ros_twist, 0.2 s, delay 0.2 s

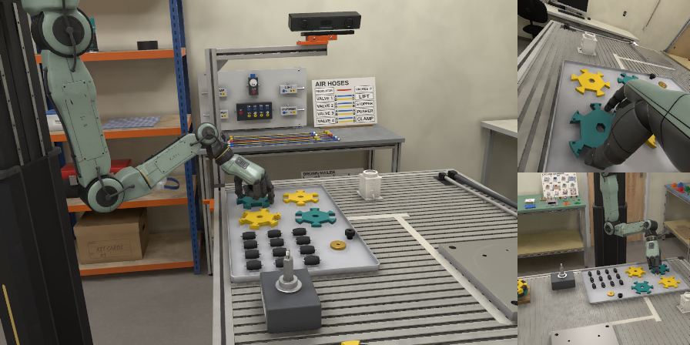R 473 298 22, 7 27 -96, 96 -28 0, 59, tips 19 3 149, 20 109 150, 8 52 90, -13 48 80. Base. Camera 687 -980 517, -15 94 -30, 99 14 -4

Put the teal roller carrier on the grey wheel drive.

twist: {linear: {x: 0.000, y: 0.000, z: 0.000}, angular: {x: 0.00, y: 0.00, z: 0.00}}
gripper: {position: 0.040}
thumb: {thumb_x: 0.001, thumb_y: 0.027, thumb_z: -0.001}
index: {index_x: 0.001, index_y: -0.040, index_z: -0.001}
middle: {middle_x: 0.000, middle_y: 0.000, middle_z: 0.000}
ring: {ring_x: 0.000, ring_y: 0.000, ring_z: 0.000}
cmd_vel: {linear: {x: 0.000, y: 0.000}, angular: {z: 0.00}}
